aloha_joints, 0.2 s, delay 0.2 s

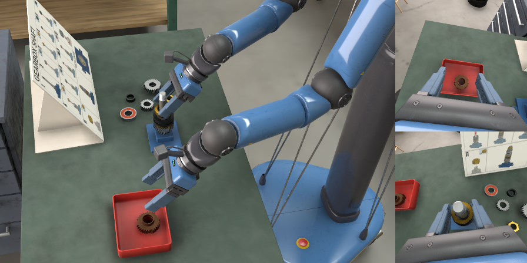R joints -37 14 80 -24 -59 -143, 587 62 130, 67 6 -74, 9 -100 0, 47. L joints 21 17 81 18 -60 153, 663 371 157, 67 -4 -74, -6 -100 0, 68. Torso joints 845. Base. Camera 740 1128 1155, -16 -67 -72, -98 21 3
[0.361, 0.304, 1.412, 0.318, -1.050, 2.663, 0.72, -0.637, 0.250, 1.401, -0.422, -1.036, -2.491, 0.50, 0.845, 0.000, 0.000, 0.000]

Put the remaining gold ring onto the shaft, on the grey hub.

[0.361, 0.304, 1.411, 0.318, -1.050, 2.662, 0.72, -0.636, 0.252, 1.349, -0.433, -0.988, -2.468, 0.39, 0.845, 0.000, 0.000, 0.000]
